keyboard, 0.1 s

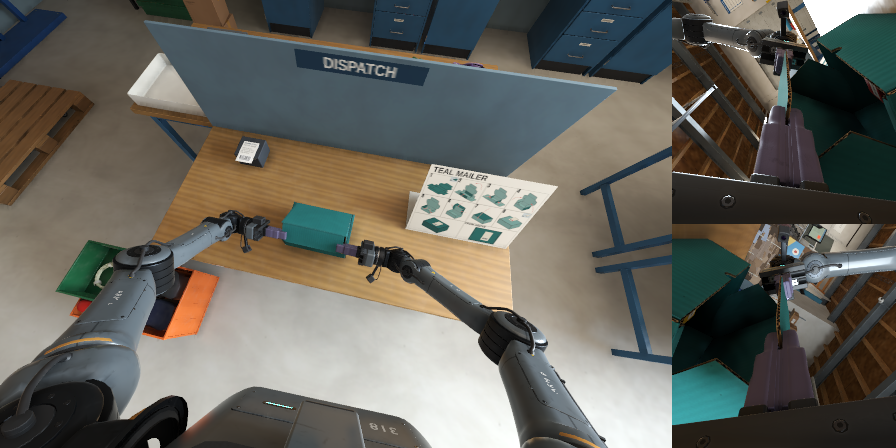R 13 772 209, -97 0 23, -15 -75 -65, 2. L -190 772 258, 97 0 -23, 15 74 65, 2. Base. Head 10 69. Camera 1721, 0 93 36, 100 0 0

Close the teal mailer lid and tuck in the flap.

R> a1 r3 s3 k4 j1 z26 L> a1 r3 s3 k5 j1 z26
